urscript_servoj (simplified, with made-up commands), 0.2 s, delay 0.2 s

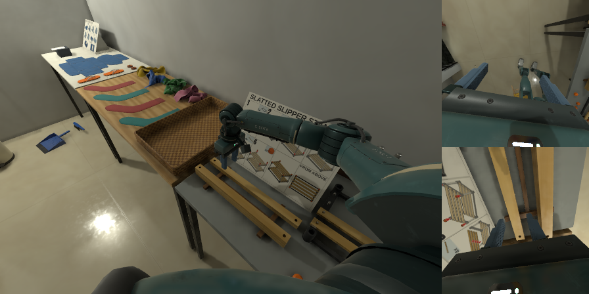R joints 60 40 -70 75 -111 84 12, 533 -276 895, 0 0 -100, -34 94 0, 46. L joints 117 68 -102 112 -76 98 -136, 399 318 1153, 0 0 -100, 0 -100 0, 110. Torso joints 482. Base. Camera 105 -36 1417, 67 -32 -67, -43 -90 0
right: servoj([1.0507, 0.7033, -1.2141, 1.3014, -1.9434, 1.4720, 0.2013])
right: rq_move(148)
left: servoj([2.0368, 1.1875, -1.7830, 1.9511, -1.3277, 1.7126, -2.3779])
left: rq_move(0)
set_torso([0.482])
set_base([0.000, 0.000, 0.0000])

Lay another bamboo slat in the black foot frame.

right: servoj([0.9923, 0.6690, -1.2307, 1.2008, -1.9653, 1.3715, 0.1476])
